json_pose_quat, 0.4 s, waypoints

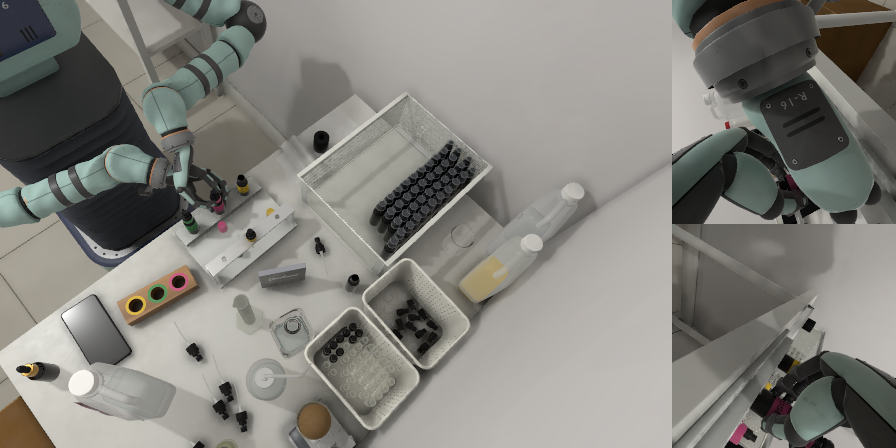R 493 148 45, 95 4 -31, -4 100 0, 17, tips 12 23 104, 20 52 106, 4 53 105. L 495 144 86, 70 37 -61, -47 88 0, 17, tips 13 -24 105, 20 -54 106, 5 -54 106. Base. Camera 917 9 928, -23 32 -92, 66 74 9
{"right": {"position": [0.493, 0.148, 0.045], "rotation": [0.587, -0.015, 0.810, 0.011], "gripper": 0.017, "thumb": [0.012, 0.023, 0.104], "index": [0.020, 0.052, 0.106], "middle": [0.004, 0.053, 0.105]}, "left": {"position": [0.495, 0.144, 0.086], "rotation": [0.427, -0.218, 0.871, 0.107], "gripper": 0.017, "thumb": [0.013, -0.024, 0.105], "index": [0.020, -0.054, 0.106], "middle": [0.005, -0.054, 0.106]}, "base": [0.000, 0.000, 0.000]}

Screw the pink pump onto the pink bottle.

{"right": {"position": [0.493, 0.149, 0.045], "rotation": [0.587, -0.015, 0.809, 0.013], "gripper": 0.002, "thumb": [0.017, 0.054, 0.091], "index": [0.017, 0.035, 0.099], "middle": [0.004, 0.039, 0.098]}, "left": {"rotation": [0.434, -0.141, 0.887, 0.073], "gripper": 0.001, "thumb": [0.015, -0.051, 0.093], "index": [0.018, -0.039, 0.101], "middle": [0.004, -0.041, 0.100]}}
